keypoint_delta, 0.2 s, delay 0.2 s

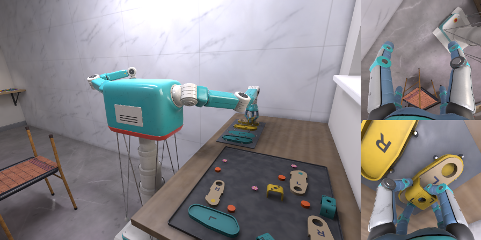R 492 474 1287, 0 100 -1, 51 1 86, 51, tips 0 -31 122, 7 0 115, 0 34 123, -7 0 114. L -389 322 1536, 0 100 0, 87 0 -49, 126, tips 0 73 123, 73 0 123, 0 -73 123, -73 0 123. Base. Camera 509, -2 33 94, 100 5 0

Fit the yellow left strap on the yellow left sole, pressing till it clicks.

R500499500493500488507500512t500493502i530500509m500505501r470500509 L500500500499500500499500500 B500500500
